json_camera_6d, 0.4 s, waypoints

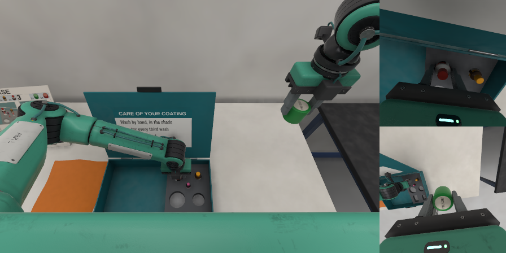R 265 -43 442, 0 58 82, 100 0 0, 47. L -51 207 758, 0 58 82, 100 1 0, 43. Base. Head 0 54. Camera 790, 0 -58 -82
{"right": {"position": [0.265, -0.043, 0.442], "rotation": [0.001, -0.817, 0.577, 1.000, 0.002, 0.001], "gripper": 0.047}, "left": {"position": [-0.051, 0.207, 0.758], "rotation": [0.006, -0.816, 0.579, 1.000, 0.005, -0.004], "gripper": 0.043}, "base": [0.000, 0.000, 0.000], "head": [-0.002, 0.951]}

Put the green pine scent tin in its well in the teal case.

{"right": {"position": [0.196, 0.038, 0.502], "rotation": [0.000, -0.817, 0.577, 1.000, 0.000, 0.001], "gripper": 0.039}, "left": {"position": [-0.076, 0.157, 0.692], "rotation": [0.006, -0.815, 0.579, 1.000, 0.006, -0.003], "gripper": 0.047}, "base": [0.000, 0.000, 0.000], "head": [-0.002, 0.951]}
